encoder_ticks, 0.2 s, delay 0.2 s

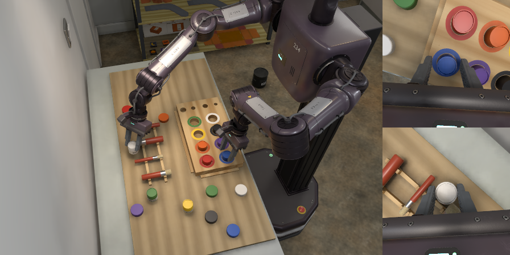R joints 88 3 -116 39 -44 18 96, 721 -29 81, 32 28 -91, 66 -75 0, 36. L joints 98 30 -118 124 -70 -21 13, 387 115 77, 25 5 -97, 19 -98 0, 48. Torso joints 781. Base. Camera 758 803 1204, -20 -59 -78, -95 31 0
3044,2087,725,2491,1547,2248,3143,36,3168,2389,708,3464,1252,1805,2196,48,781,0,0,2048

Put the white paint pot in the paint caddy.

3133,2297,785,2871,1505,2155,3123,0,3204,2474,708,3374,1281,1914,2037,53,783,0,0,2048
